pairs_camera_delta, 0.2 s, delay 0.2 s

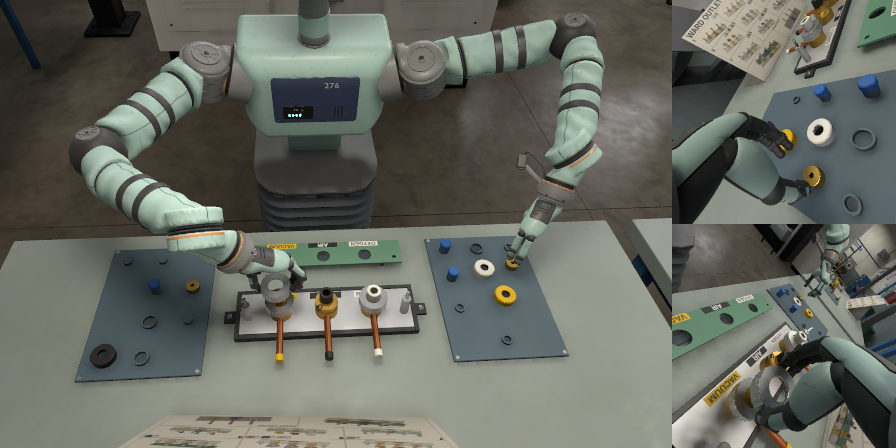R -104 104 787, -2 65 76, 99 -10 12, 46, tips 13 10 105, 20 68 105, 5 69 105. L 360 48 906, -3 66 75, 51 -64 58, 38, tips 13 -14 105, 20 -65 106, 6 -64 105. Base. Camera 771, 2 -66 -75

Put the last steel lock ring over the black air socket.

R: position x=+65 y=-3 z=+5 rotation rx=+0.0 ry=-10.7 rz=-12.2 grip=-15 thumb thumb_x=+1 thumb_y=+17 thumb_z=-3 index index_x=-1 index_y=-9 index_z=-1 middle middle_x=+0 middle_y=-8 middle_z=-2 | L: position x=+0 y=+0 z=+0 thumb thumb_x=+0 thumb_y=+0 thumb_z=+0 middle middle_x=+0 middle_y=+0 middle_z=+0 | base forward=+0 left=+0 turn_left=+0.0
